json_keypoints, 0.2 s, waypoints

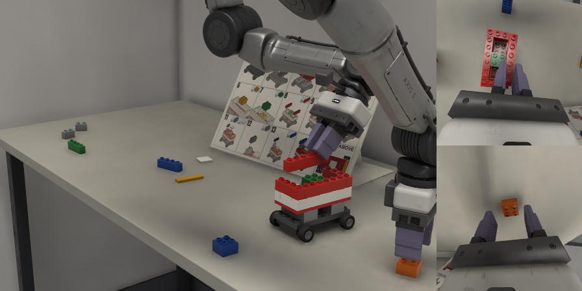R 499 -179 50, 0 0 -100, -30 -95 0, 52. L 334 -7 142, -46 -47 -76, -72 70 0, 14. Base. Camera 404 -1137 488, -21 93 -29, 97 22 0
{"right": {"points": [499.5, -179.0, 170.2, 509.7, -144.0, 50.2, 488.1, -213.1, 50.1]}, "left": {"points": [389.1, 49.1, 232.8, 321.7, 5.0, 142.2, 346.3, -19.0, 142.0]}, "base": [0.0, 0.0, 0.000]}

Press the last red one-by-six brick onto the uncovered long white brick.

{"right": {"points": [497.5, -178.0, 165.2, 508.6, -143.3, 45.2, 486.8, -212.3, 45.1]}, "left": {"points": [387.1, 50.4, 226.9, 325.5, 0.7, 136.1, 339.9, -13.1, 136.1]}, "base": [-0.1, 0.1, 0.000]}
